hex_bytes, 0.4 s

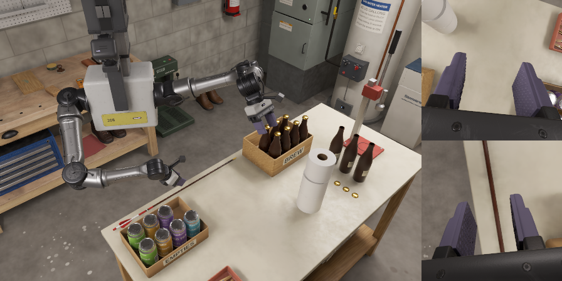R -155 1176 1114, 50 77 40, 62 1 -79, 40. L 206 792 1015, 42 81 -41, -70 0 -71, 54. Base. Camera 1264, 0 65 76, 100 1 0

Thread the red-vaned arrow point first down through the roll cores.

7AA7F690D80A80A7E592D8008008008008008006E0800800800
